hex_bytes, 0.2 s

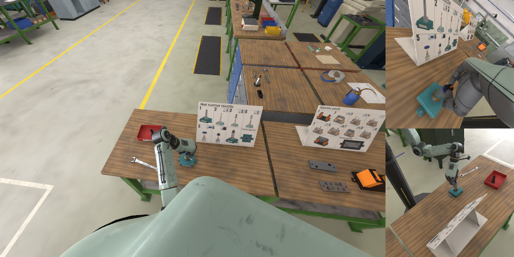R -32 804 443, 0 100 1, 98 0 19, 6, tips 22 37 128, 25 70 131, 8 54 76, -13 52 67. Base. Head -62 52. Camera 926, 0 79 62, 100 0 0

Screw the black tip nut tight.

7F87F280280A8099F0FA08007C581B7FA850838800800800800800800800800800800800
